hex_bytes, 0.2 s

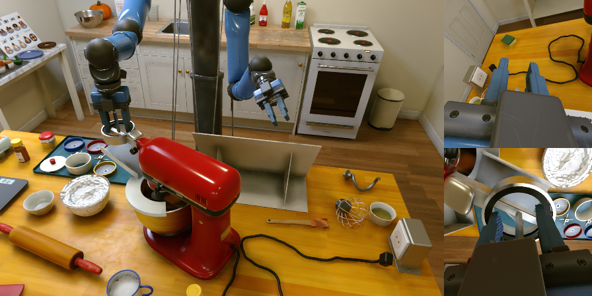R -308 503 778, 0 100 0, -100 0 -6, 48. L 176 476 788, 20 34 -92, -84 54 2, 27. Base. Camera 837, 0 60 80, 100 -1 0

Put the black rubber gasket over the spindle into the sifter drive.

8008008008008008008E2800800800800800800B59800800800
